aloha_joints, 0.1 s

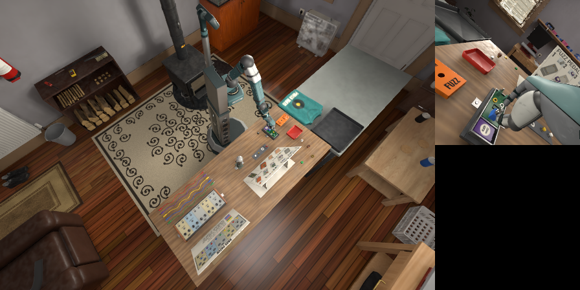R joints 79 22 132 -14 1, 170 -467 80, 3 -6 -100, 18 -98 6, 11, tips 15 28 124, 16 66 125, 7 43 72. Torso joints 640. Base. Camera -539 -1037 1551, 14 40 -90, 88 -48 -7
[1.373, 0.377, 2.296, -0.238, 0.025, 0.12, 0.015, 0.028, 0.124, 0.016, 0.066, 0.125, 0.007, 0.043, 0.072, 0.640, 0.000, 0.000, 0.000]

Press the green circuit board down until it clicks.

[1.373, 0.335, 2.293, -0.191, 0.025, 0.12, 0.015, 0.028, 0.124, 0.015, 0.066, 0.125, 0.007, 0.043, 0.074, 0.640, 0.000, 0.000, 0.000]
